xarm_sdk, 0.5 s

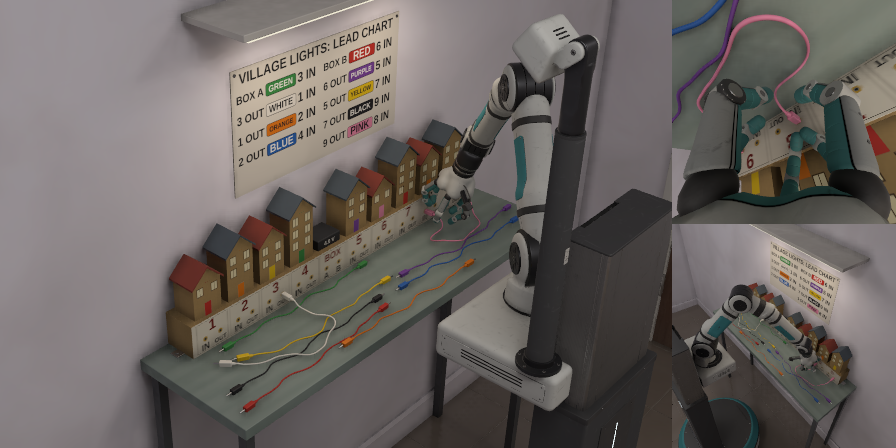R 547 -322 919, 36 0 -93, 93 -1 36, 60, tips 0 -34 147, 32 -10 146, 7 39 142, -6 40 142, -32 -11 146. Base. Camera -800 1597 2229, 58 -64 -50, -74 -67 1
arm.set_servo_cartesian([547.0, -321.5, 918.5, 158.9, -0.3, 89.8])
arm.set_gripper_position(321)
arm.move_thumb(0.0, -33.9, 146.6)
arm.move_index(31.7, -10.4, 146.3)
arm.move_middle(7.3, 38.9, 142.3)
arm.move_ring(-6.0, 39.7, 142.2)
arm.move_little(-31.7, -10.5, 146.5)
base.move(0.0, 0.0, 0.0)

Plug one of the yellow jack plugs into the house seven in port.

arm.set_servo_cartesian([543.6, -310.9, 937.0, 158.9, -0.3, 89.8])
arm.set_gripper_position(275)
arm.move_thumb(0.0, -33.8, 146.7)
arm.move_index(32.0, -10.5, 146.2)
arm.move_middle(19.6, 27.3, 146.6)
arm.move_ring(-19.8, 27.2, 146.5)
arm.move_little(-31.9, -10.8, 146.5)
base.move(-0.1, 0.0, 0.0)
